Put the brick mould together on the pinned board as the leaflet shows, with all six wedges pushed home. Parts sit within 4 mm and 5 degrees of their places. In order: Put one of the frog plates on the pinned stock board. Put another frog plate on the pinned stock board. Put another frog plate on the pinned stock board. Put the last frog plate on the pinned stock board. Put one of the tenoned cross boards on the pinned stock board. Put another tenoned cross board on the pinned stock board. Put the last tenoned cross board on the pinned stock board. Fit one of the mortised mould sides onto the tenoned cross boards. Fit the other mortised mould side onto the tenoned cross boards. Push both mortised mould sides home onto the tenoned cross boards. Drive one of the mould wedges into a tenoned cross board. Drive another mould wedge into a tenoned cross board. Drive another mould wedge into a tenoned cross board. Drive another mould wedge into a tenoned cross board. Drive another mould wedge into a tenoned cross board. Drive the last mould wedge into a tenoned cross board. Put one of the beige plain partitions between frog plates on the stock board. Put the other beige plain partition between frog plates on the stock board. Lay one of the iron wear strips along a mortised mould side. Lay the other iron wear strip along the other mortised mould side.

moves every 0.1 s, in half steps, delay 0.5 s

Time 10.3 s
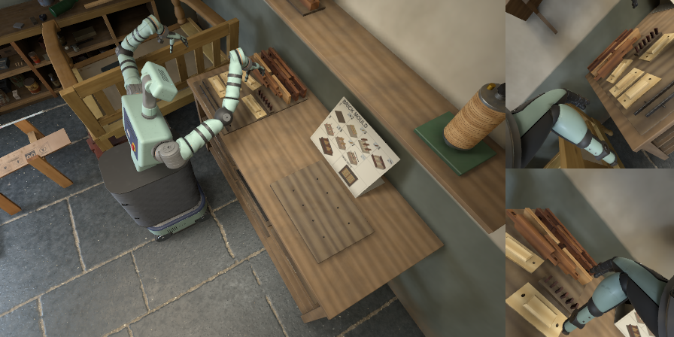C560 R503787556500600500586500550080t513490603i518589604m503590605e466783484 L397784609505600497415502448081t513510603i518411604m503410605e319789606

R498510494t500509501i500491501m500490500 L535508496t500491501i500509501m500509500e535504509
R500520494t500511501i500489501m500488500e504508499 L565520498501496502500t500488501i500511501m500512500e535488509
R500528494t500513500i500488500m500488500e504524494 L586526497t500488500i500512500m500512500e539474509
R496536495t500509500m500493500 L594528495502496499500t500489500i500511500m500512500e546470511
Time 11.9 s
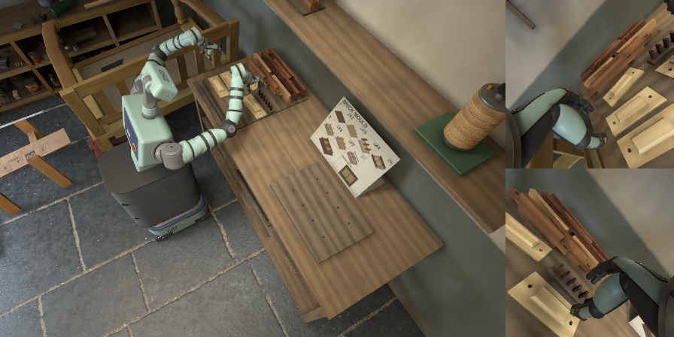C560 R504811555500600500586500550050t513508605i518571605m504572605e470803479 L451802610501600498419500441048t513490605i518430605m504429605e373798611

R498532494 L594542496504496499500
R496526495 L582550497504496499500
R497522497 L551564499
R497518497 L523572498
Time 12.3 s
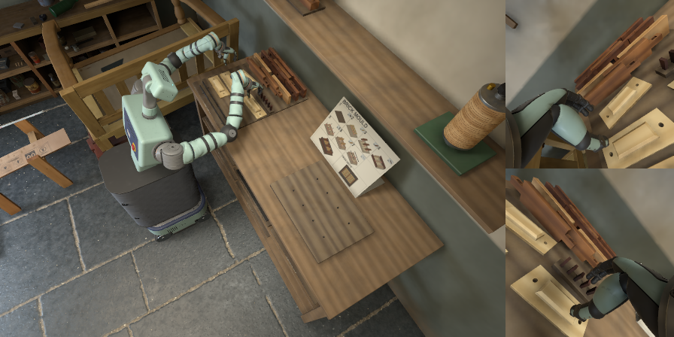C560 R504821555500600500586500550051t513508605i518571605m504572605e470810476 L474810610500600498421499439048t513491605i518430605m504430605e393802601

R497516497 L506564500
R497512497 L499544498
R499504496 L497520497
hold
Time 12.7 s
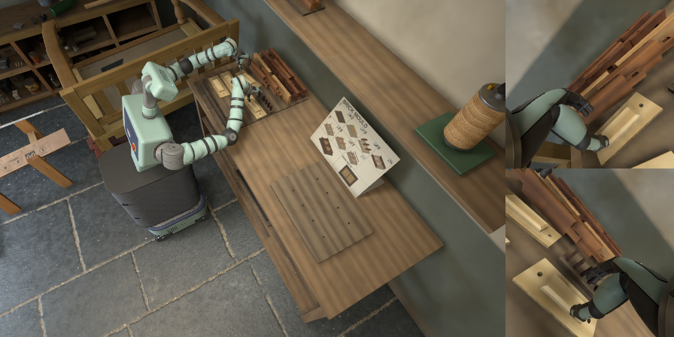C560 R504829554500600500586500550051t513508605i518571605m504572605e470814475 L493820610499600500423499437048t513491605i518430605m504430605e406803592

hold
hold
L497498499
hold
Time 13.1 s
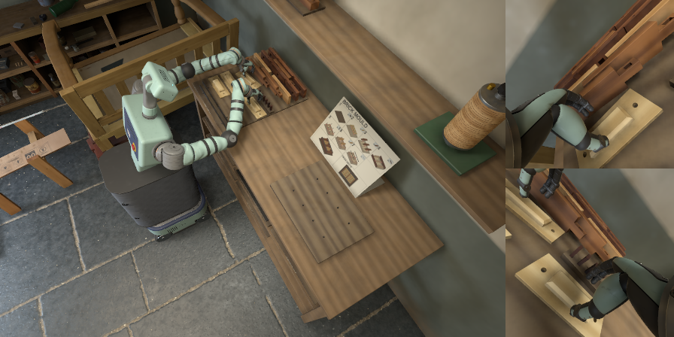C560 R504832554500600500586500550051t513508605i518571605m504572605e470816474 L495832610500600500423500437048t513491605i518430605m504430605e405809591

hold
hold
hold
L497494497
R497496499 L496492495
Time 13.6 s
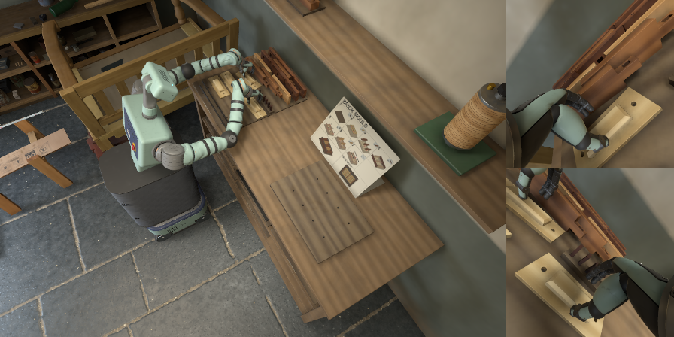C560 R504832554500600500586500550051t513508605i518571605m504572605e470816474 L495833610500600500423500437048t513491605i518430605m504430605e405809591

L496492495
hold
L497496497
hold
L497498497
R497510499503500501500 L496512499500498500500
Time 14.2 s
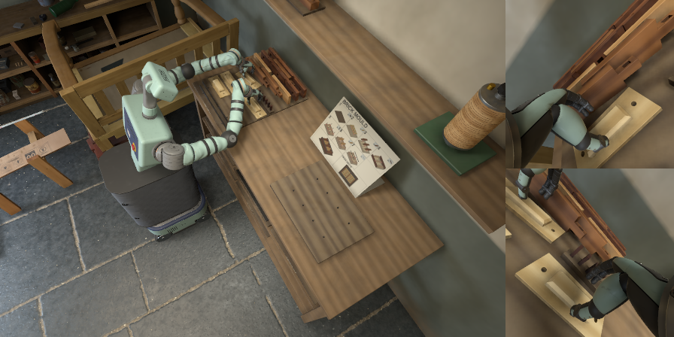C560 R504832555500600500586500550051t513508605i518571605m504572605e470816474 L495832610500600500423500437048t513491605i518430605m504430605e405809591

R496528501 L495530504
R496534501 L494534502
R497530499500498500500 L496530499
R497516497 L497516499
R499504496
hold
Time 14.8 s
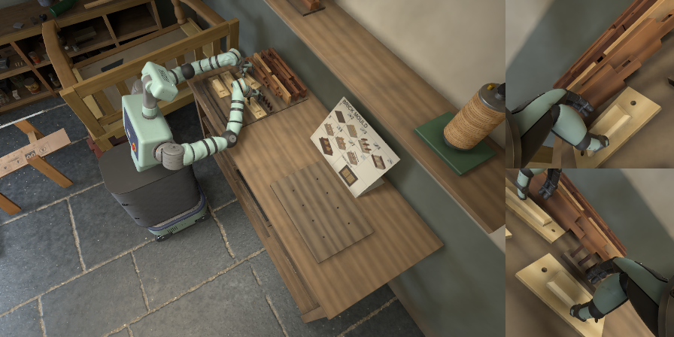C560 R504834555500600501586500550051t513508605i518571605m504572605e469817474 L494835610500600500423500436048t513491605i518430605m504430605e404811592

hold
Rt500501500i500499500m500498500 Lt500498500i500502500m500502500
Rt500504500i500495500m500495500 Lt500495500i500505500m500505500
L499496496
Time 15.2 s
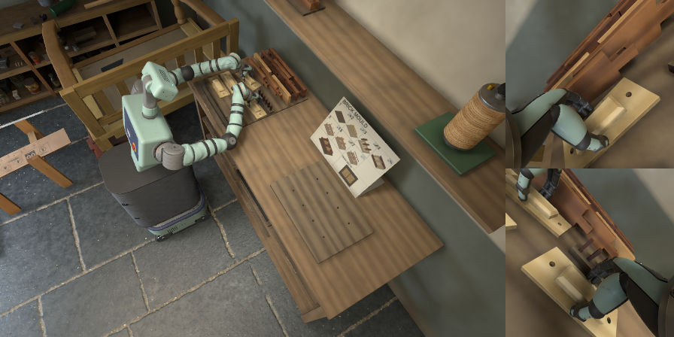C560 R503840555500600501586500551051t513508605i518571605m504571605e469820473 L494841611500600500423500436048t513491605i518430605m504430605e403813592

Rt500504500i500495500m500495500 Lt500495500i500505500m500505500
Rt500504500i500495500m500495500 Lt500496500i500505500m500505500
Rt500504500i500495500m500495500 Lt500496500i500505500m500505500
Rt500504500i500495500m500495500 Lt500496500i500505500m500505500
Rt500504500i500494500m500495500 Lt500499500i500501500m500501500
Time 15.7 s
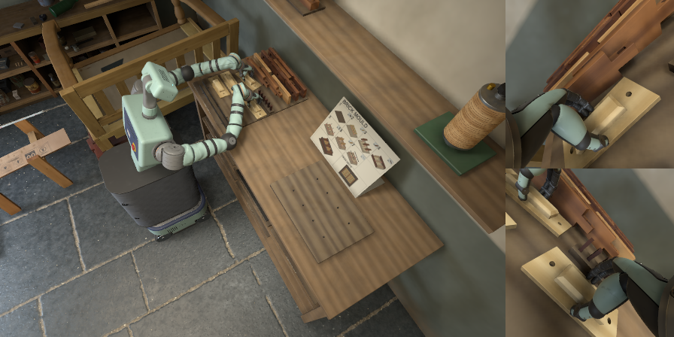C560 R503840555500600501586500551047t513509605i518569605m504569605e469820473 L494841611500600500423500436043t513488605i518433605m504433605e403813592

Rt500505500i500495500m500495500 Lt500493499i500504499m500501499
Rt500500499i500494500m500495500 Lt501486497i500508498m500503499
Rt500506499i500497499m500499499 Lt501483496i500510497m500505498
Rt501513498i500494498m500498499
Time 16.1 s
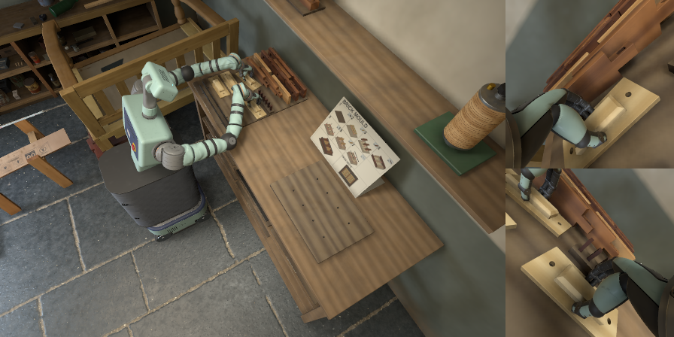C560 R503840555500600501586500551037t513513605i518563605m504563605e469820473 L494841611500600500423500436034t513485605i518438606m504438605e403813592

Rt501520496i500491497m500497498 Lt501483496i499511497m500507498
hold
Ri499489497m500494498 Lm500506499
hold
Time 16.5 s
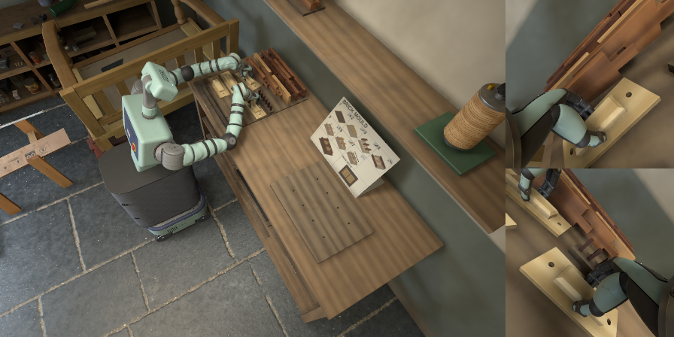C560 R503840555500600501586500551033t513513605i518559606m504559606e469820473 L494841611500600500423500436032t513483604i518439605m504439605e403813592

hold
R497462497 L497472497
R497426497 L497448497
R497398492500498500500 L496426495
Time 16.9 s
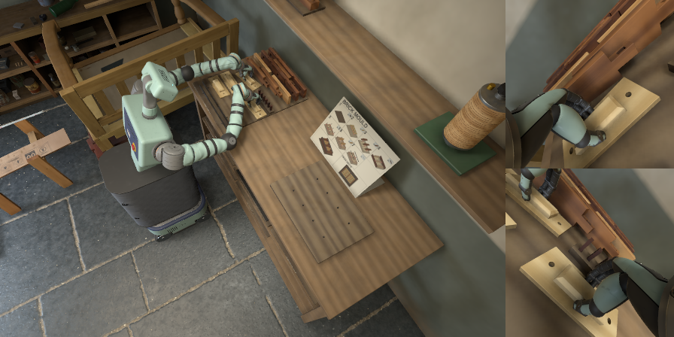C560 R503840555500600501586500551031t513516604i518560605m504560605e469820473 L494841611500600500423500436031t513483604i517439605m503439605e403813592

R496390478501492502500e516446503 L495412493500502500500
R494416441501474502500e530480460 L499412479500512500500
R494450400500454500500 L504424463500522500500
R497474378500444500500 L508452444500534500500
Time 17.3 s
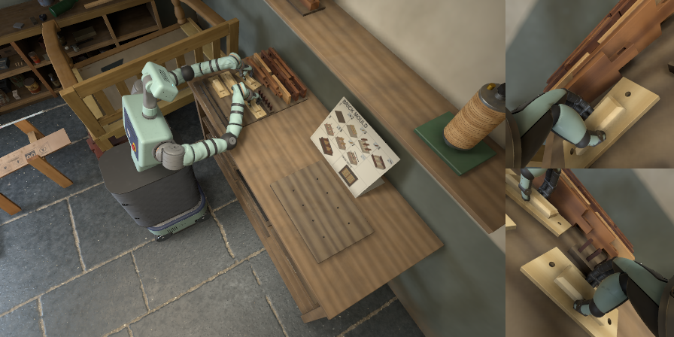C560 R504835555500600501586500551031t512516604i517559605m503560605e469816474 L494837611500600500423500436031t513483604i517439605m503439605e403811592

R497486372500442500500 L508480433500544500500
R495490372499442503500 L508494432500548500500
R494490375499442503500 L506496432500550500500
R494490375498442501500e503520408 L506496432500550500500
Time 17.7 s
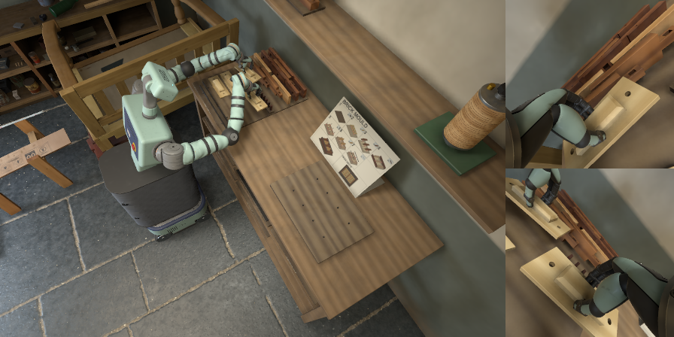C560 R503816544499600501575500567031t512516604i517559605m503560605e475812466 L494819607500600500418500443031t513483604i517439605m503439605e406803591

R493490373498442501500e499512413 L508496432500548500500
R494492375498442501500e497502412 L507496436500544500500
R493490379499444503500e493492415 L507496440500542500500
R494490392499450503500e493486426 L504496450500536500500
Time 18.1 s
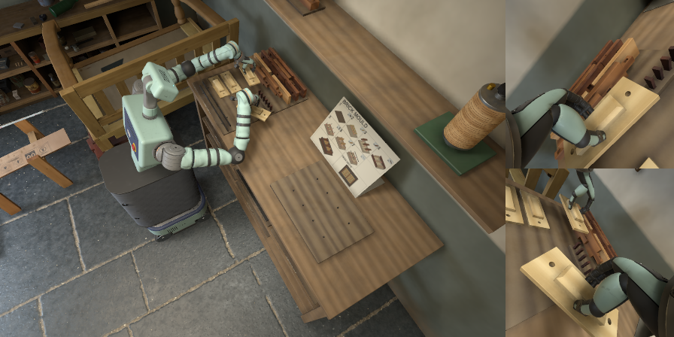C560 R502814520499600501544499590031t512516604i517559605m503560605e480819442 L497817594500600500404500470031t513483604i517439605m503439605e407804590

R495492406498456501500e493482437 L502496459498530501500
R496494427498466501500e491476446 L502498470498524501500
R497494448498474501500e493474456 L500496475500518500500
R496496472 L497496486499510498500
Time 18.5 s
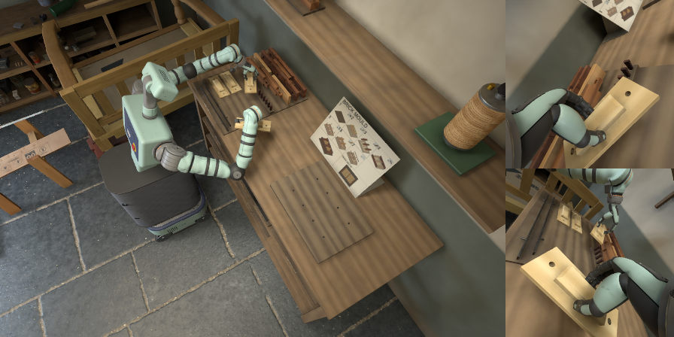C560 R501812493499600501502499600031t512516604i517559605m503560605e479820422 L499816580500600501400500506031t513483604i517439605m503439605e411805586

R495496491498496501500
R496496501
hold
hold
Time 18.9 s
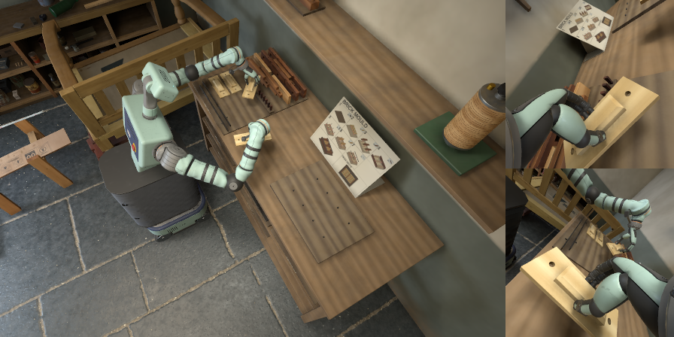C560 R501811474499600501473499596031t512516604i517559605m503560605e477815409 L500816571500600500404500527031t513483604i517439605m503439605e413805583

hold
hold
L496496501
R496498501 L495498504
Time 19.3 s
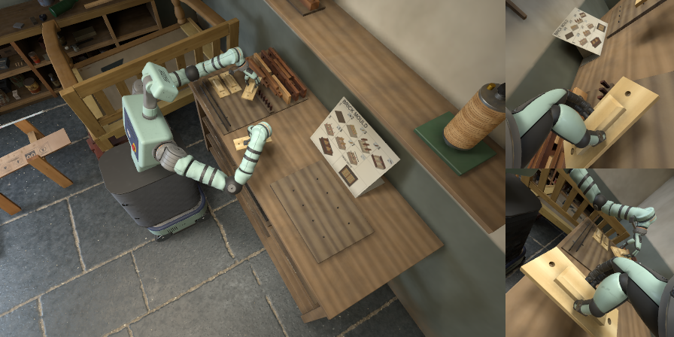C560 R501811472499600500469500595031t512516604i517559605m503560605e477814408 L500817570500600500405500530031t513483604i517439605m503439605e413805583

hold
R496496501
hold
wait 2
B502499494
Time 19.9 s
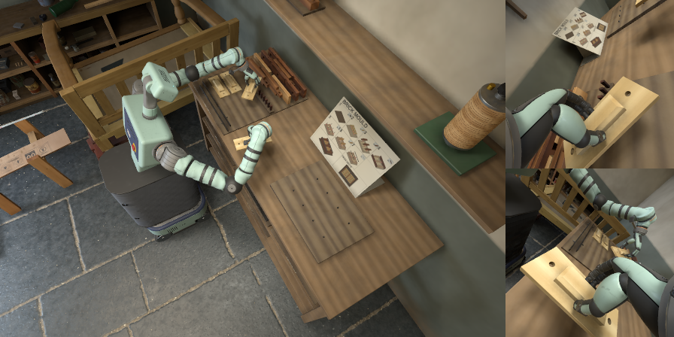C560 R501811472499600500469500595031t512516604i517559605m503560605e477815408 L500817571500600500405500530031t513483604i517439605m503439605e413805583

B505497484
L497496499501500502500 B508496473
B511494462
L499496498 B514492452
B516490443
B518489436
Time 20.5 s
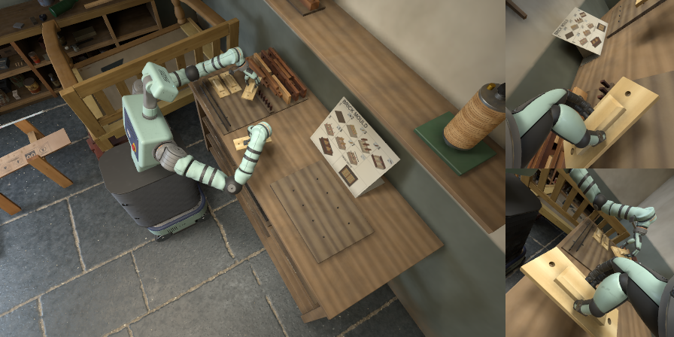C560 R501811470499600500470500595031t512516604i517559605m503560605e477815405 L502817569500600500405501531031t513483604i517439605m503439605e417805581

B520488430
B521487426
B522487423
B522487423
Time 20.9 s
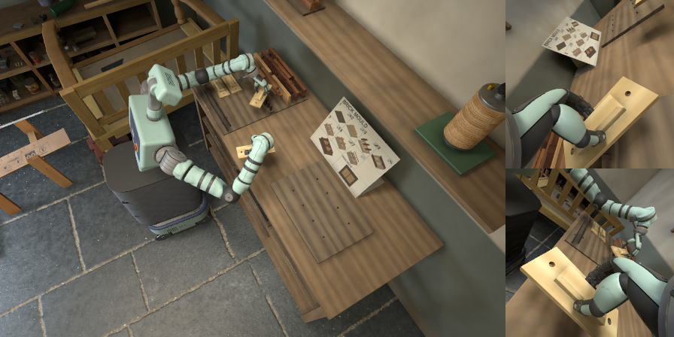C560 R506811451499600500483500598031t512516604i517559605m503560605e473815388 L519817549499600500410500543031t513483604i517439605m503439605e439805571

B521487424
B521487427
L494494502499500498500 B520488432
B518489437
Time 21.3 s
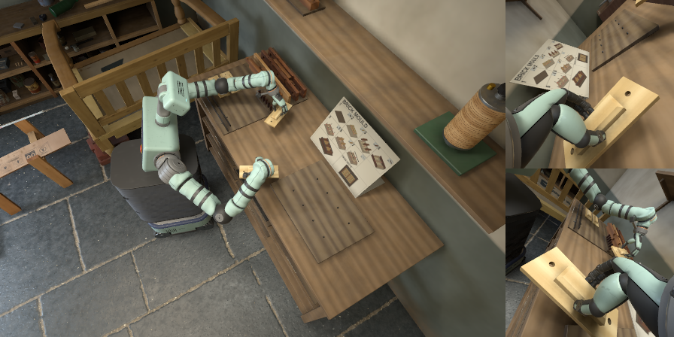C560 R509811417499600500504500600031t512516604i517559605m503560605e462815362 L543817510499600500421499562031t513483604i517439605m503439605e470805548

B515491445
Lt500484496i500511498m500507498 B513493454
B510494464
B507496475
